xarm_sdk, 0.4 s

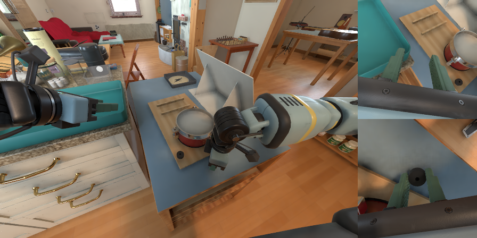R 411 -165 28, 0 0 -100, -89 45 0, 28. L 517 158 249, 73 -36 -58, -44 -90 0, 43. Base. Head -8 44. Camera 220 -11 456, 72 -9 -69, -13 -99 0
right.set_servo_cartesian([411.0, -164.9, 28.3, -179.8, 0.1, -116.7])
right.set_gripper_position(214)
left.set_servo_cartesian([517.0, 157.9, 249.2, 179.6, -54.6, -25.8])
left.set_gripper_position(335)
base.move(0.0, 0.0, 0.0)
head.move(-7.5, 43.8)

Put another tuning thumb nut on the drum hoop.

right.set_servo_cartesian([411.0, -165.0, 41.2, -179.8, 0.1, -116.7])
right.set_gripper_position(0)
left.set_servo_cartesian([516.9, 157.9, 249.2, 179.6, -54.6, -25.7])
base.move(0.0, 0.1, 0.0)
